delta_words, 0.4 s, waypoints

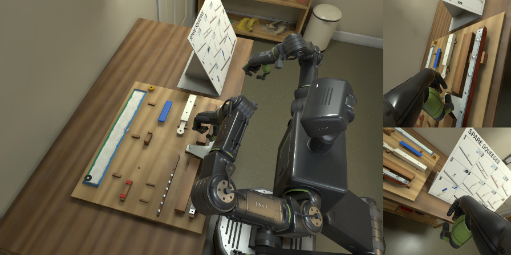R 290 856 923, -1 100 -1, -89 0 46, 7, tips 17 31 106, 18 63 108, 6 43 74, -10 40 66, -22 39 60. L 76 872 628, -21 94 -28, 64 -9 -76, 5, tips 18 -33 106, 18 -62 108, 6 -43 74, -9 -40 66, -21 -39 60. Base. Camera 945, 3 79 61, 100 -4 0

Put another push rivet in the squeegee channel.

R right 0 open 1t500500500i500500500m500500500r500500500l500500499 L left 103 down 4 near 125 tipaway 3 ccw 4 tipleft 5 open 1t500500500i500500500m500500500r500500500l500500499 B500500500
